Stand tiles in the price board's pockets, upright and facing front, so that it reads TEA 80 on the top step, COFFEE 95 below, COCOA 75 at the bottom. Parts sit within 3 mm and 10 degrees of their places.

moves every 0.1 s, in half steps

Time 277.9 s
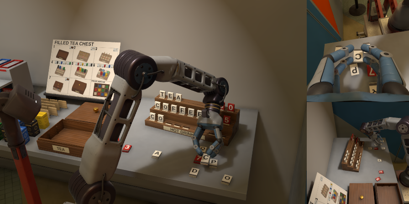C526 R536661478479574436410511542016t518484646i518515646m482521647r482480647e481578472

R458464562546488465500
R457468569546490465500
R455474574547490468500
R453480578550490471500
R453484584552492475500
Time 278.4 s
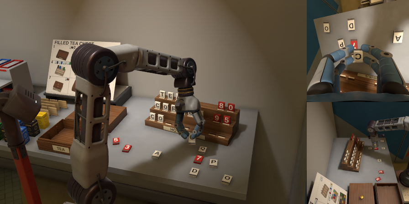C526 R525655499510596474411520540016t518484646i518515646m482521646r482480647e454568457

R452488590553494477500
R449494598554496480500
R446500603557496483500
R446508610558498488500
R450516611553502493500
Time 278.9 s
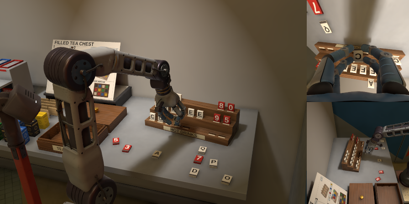C526 R511655528526594523413512547016t518484646i518515646m482521646r482480647e440566444

R457524599545504498500
R467530582536504503500
R481534555523502503500
R493534532509502504500
R498520514
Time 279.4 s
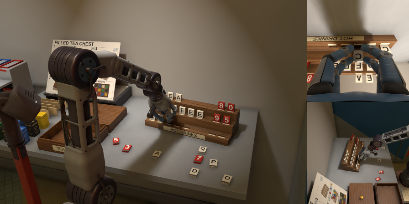C526 R505662545526587542414500551016t518484646i518515646m482521646r482480647e442566448

R500508504
hold
hold
hold
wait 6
R500506500
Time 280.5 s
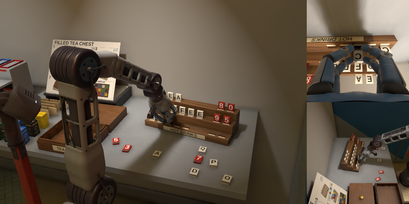C526 R505663545525587542414500551016t518484646i518515646m482521646r482480647e442566449

R503510499
R503512499499498502500
R500514500
R500516500502500501500
R500516500
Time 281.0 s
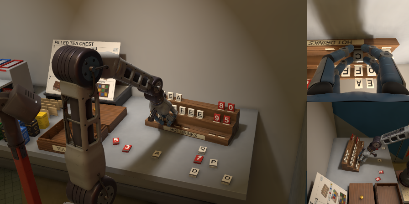C526 R505666545524587543414499551016t518484646i518515646m482521646r482480647e443566450

hold
hold
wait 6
R500502500t500499500m500497499r500504499
Rt500496500i500504500m500500499r500500499
R500502500t500493501i500508501m500503500r500497500
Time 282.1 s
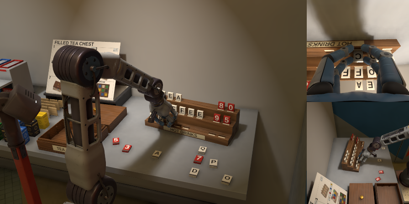C526 R505668545524587543414499551017t518483646i518516646m482521646r482480647e444566451

Rt500492501i500509501m500504500r500495500
Rr500495500
Ri500504500r500497500
R496496494
R493492486
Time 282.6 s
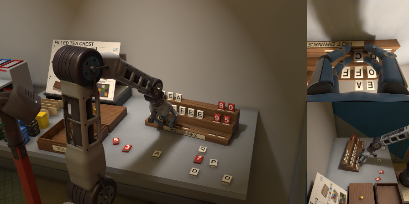C526 R505667545524587543414499551034t518475647i518525647m482525646r482475647e444566450

R497484472498502499500
R504478456494502498500
R521474433484500497500
R537474409470496498500
R552476396460496502500
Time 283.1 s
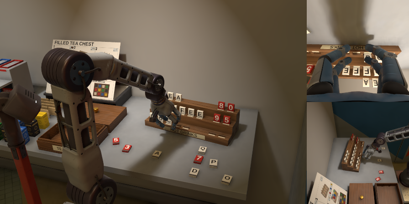C526 R509662529526591533414506550035t518475647i518525647m482525646r482475647e438566443

R561480389454498506500
R570486389448500510500
R572490390444502513500
R571494396442504518500
R571496402442506523500
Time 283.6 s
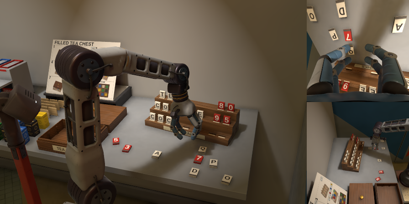C526 R526658499515598488412518543035t518475647i518525647m482525646r482475647e447566450

R571500407445506526500
R569506412448508530500
R567512420449508532500
R565516426449510532500
R562522429450510535500
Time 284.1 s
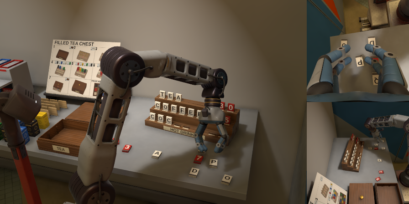C526 R543659474486582444410513542035t518475647i518525647m482525646r482475647e476574465

R558528436454510537500
R548532449462510533500
R536534463468508530500
R523536477477506523500
R514532489487504514500
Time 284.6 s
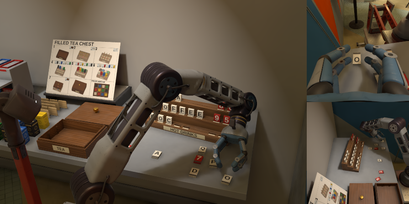C526 R554666462461553425412502547035t518475647i518525647m482525646r482475647e502592473

R507518494
R503508499497500501500
R500502500
hold
hold
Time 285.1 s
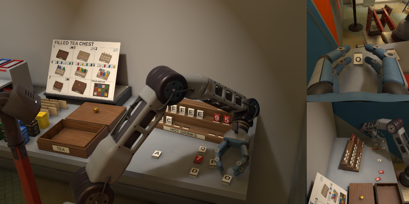C526 R555668461459550424412501548035t518475647i518525647m482525646r482475647e505594474

hold
R500514500
R500528500
R500526500
R500516500
